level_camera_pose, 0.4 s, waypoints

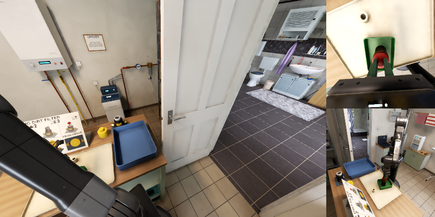R -562 646 299, 1 100 0, 98 -1 18, 17. Base. Camera 779, 0 58 82, 100 0 0
R360662325501600500598499518017 B500500500

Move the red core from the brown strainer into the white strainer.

R360640327501600500598499518009
